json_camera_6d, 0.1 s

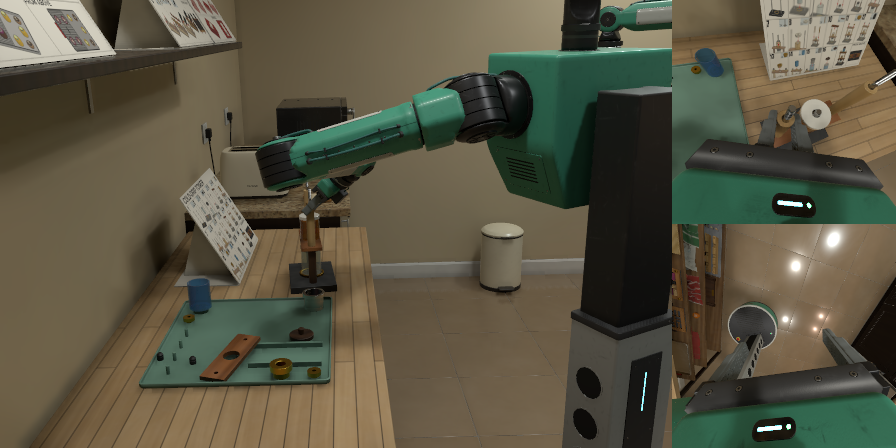R 760 -361 1854, 3 96 28, 90 -15 42, 110. L -72 -41 1791, -62 61 49, 42 -27 87, 21. Camera 1555, -3 -96 -29
{"right": {"position": [0.760, -0.361, 1.854], "rotation": [-0.444, -0.241, 0.863, 0.896, -0.151, 0.418], "gripper": 0.110}, "left": {"position": [-0.072, -0.041, 1.791], "rotation": [-0.662, -0.745, 0.083, 0.416, -0.272, 0.868], "gripper": 0.021}}

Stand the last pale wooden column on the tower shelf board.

{"right": {"position": [0.760, -0.361, 1.854], "rotation": [-0.443, -0.242, 0.864, 0.896, -0.150, 0.417], "gripper": 0.110}, "left": {"position": [-0.072, -0.041, 1.791], "rotation": [-0.662, -0.745, 0.083, 0.415, -0.272, 0.868], "gripper": 0.035}}
